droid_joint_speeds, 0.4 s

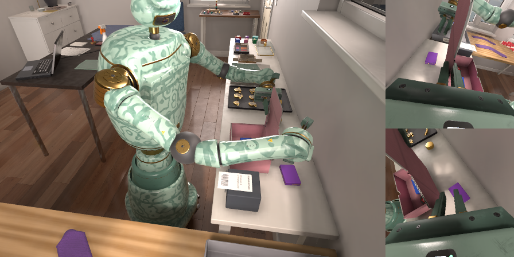R joints 77 11 -45 50 -122 100 -96, 635 -27 160, -3 72 -69, 100 4 -1, 20. L joints 30 49 -21 108 -88 61 -71, 508 175 169, 33 -90 -29, -94 -35 1, 7. Torso joints 285. Base. Camera 644 -721 713, -39 70 -59, 88 48 -1

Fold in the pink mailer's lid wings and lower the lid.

[-0.03, -0.02, 0.01, 0.06, 0.00, -0.05, 0.08, 0.82, 0.00, 0.00, 0.00, 0.00, 0.00, 0.00, 0.00, 1.00, 0.000, 0.000, 0.000, 0.000]
